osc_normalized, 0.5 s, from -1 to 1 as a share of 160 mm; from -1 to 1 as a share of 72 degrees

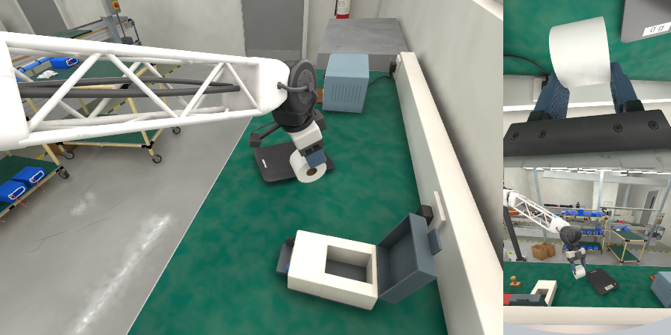R 489 913 170, 30 25 -92, -50 87 7, 52. Camera 530 418 550, -27 71 -65, 95 30 -8

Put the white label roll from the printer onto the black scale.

[-0.333, 0.623, -0.034, -0.003, -0.039, 0.235, 0.11]
